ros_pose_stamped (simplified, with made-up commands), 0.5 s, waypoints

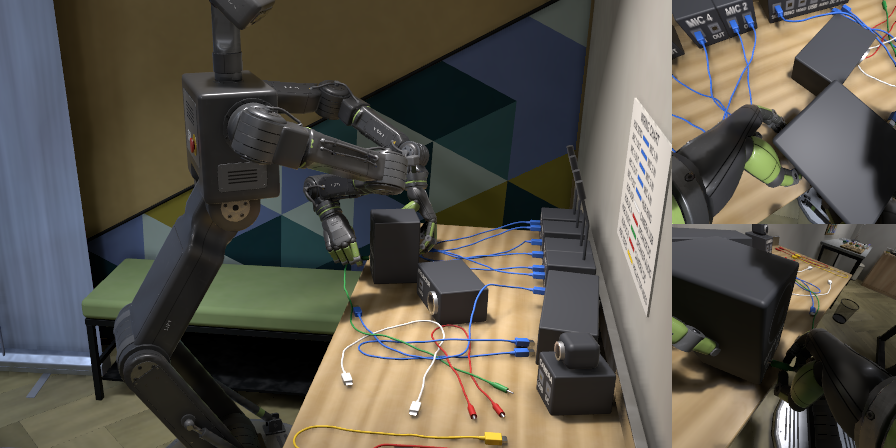R 324 -34 25, 41 -12 -91, -23 -97 2, 2, tips 17 35 106, 18 60 107, 6 43 69, -10 40 62, -22 40 57. L 442 -42 76, -62 -13 -78, -68 57 45, 67, tips 15 -5 124, 23 -85 126, 7 -89 125, -10 -40 66, -21 -39 60. Base. Camera -277 -1715 794, 29 89 -35, 95 -31 0
right_pose: {position: {x: 0.3239, y: -0.0338, z: 0.0247}, orientation: {x: 0.970, y: -0.113, z: 0.213, w: 0.035}}
right_gripper: {position: 0.0020}
right_thumb: {thumb_x: 0.0170, thumb_y: 0.0346, thumb_z: 0.1063}
right_index: {index_x: 0.0182, index_y: 0.0598, index_z: 0.1071}
right_middle: {middle_x: 0.0064, middle_y: 0.0434, middle_z: 0.0693}
right_ring: {ring_x: -0.0099, ring_y: 0.0404, ring_z: 0.0618}
right_little: {little_x: -0.0216, little_y: 0.0395, little_z: 0.0573}
left_pose: {position: {x: 0.4421, y: -0.0419, z: 0.0762}, orientation: {x: 0.451, y: -0.828, z: -0.097, w: 0.319}}
left_gripper: {position: 0.0674}
left_thumb: {thumb_x: 0.0147, thumb_y: -0.0048, thumb_z: 0.1237}
left_index: {index_x: 0.0233, index_y: -0.0850, index_z: 0.1258}
left_middle: {middle_x: 0.0067, middle_y: -0.0893, middle_z: 0.1251}
left_ring: {ring_x: -0.0098, ring_y: -0.0403, ring_z: 0.0664}
left_little: {little_x: -0.0208, little_y: -0.0392, little_z: 0.0597}
base: {forward: 0.0000, left: 0.0000, turn_left: 0.000}

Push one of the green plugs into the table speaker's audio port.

right_pose: {position: {x: 0.3212, y: -0.0348, z: 0.0311}, orientation: {x: 0.970, y: -0.113, z: 0.211, w: 0.034}}
right_gripper: {position: 0.0104}
right_thumb: {thumb_x: 0.0174, thumb_y: 0.0287, thumb_z: 0.1069}
right_index: {index_x: 0.0175, index_y: 0.0642, index_z: 0.1078}
right_middle: {middle_x: 0.0064, middle_y: 0.0444, middle_z: 0.0766}
right_ring: {ring_x: -0.0098, ring_y: 0.0406, ring_z: 0.0649}
right_little: {little_x: -0.0213, little_y: 0.0395, little_z: 0.0588}
left_pose: {position: {x: 0.4426, y: -0.0422, z: 0.0947}, orientation: {x: 0.450, y: -0.828, z: -0.098, w: 0.319}}
left_gripper: {position: 0.0693}
left_thumb: {thumb_x: 0.0147, thumb_y: -0.0037, thumb_z: 0.1248}
left_index: {index_x: 0.0236, index_y: -0.0875, index_z: 0.1258}
left_middle: {middle_x: 0.0065, middle_y: -0.0886, middle_z: 0.1254}
left_ring: {ring_x: -0.0099, ring_y: -0.0404, ring_z: 0.0659}
left_little: {little_x: -0.0214, little_y: -0.0393, little_z: 0.0597}
